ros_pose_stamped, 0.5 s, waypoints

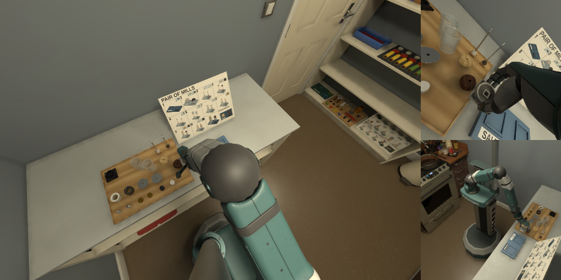R -3 559 99, 0 0 -100, -8 100 0, 49, tips 14 14 124, 24 78 126, 6 78 125. Base. Head 62 62. Camera -29 230 885, 22 42 -88, 88 -47 0
pose: {position: {x: -0.0027, y: 0.5594, z: 0.0990}, orientation: {x: 0.041, y: -0.999, z: 0.001, w: 0.001}}
gripper: {position: 0.0490}
thumb: {thumb_x: 0.0144, thumb_y: 0.0137, thumb_z: 0.1245}
index: {index_x: 0.0238, index_y: 0.0778, index_z: 0.1256}
middle: {middle_x: 0.0059, middle_y: 0.0776, middle_z: 0.1250}
base: {forward: 0.0000, left: 0.0000, turn_left: 0.000}
head: {pan: 1.083, tilt: 1.081}

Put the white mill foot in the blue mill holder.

pose: {position: {x: -0.0026, y: 0.5601, z: 0.0994}, orientation: {x: 0.042, y: -0.999, z: 0.001, w: 0.002}}
gripper: {position: 0.0342}
thumb: {thumb_x: 0.0153, thumb_y: 0.0307, thumb_z: 0.1224}
index: {index_x: 0.0228, index_y: 0.0677, index_z: 0.1240}
middle: {middle_x: 0.0057, middle_y: 0.0698, middle_z: 0.1231}
base: {forward: 0.0844, left: 0.0001, turn_left: 0.002}
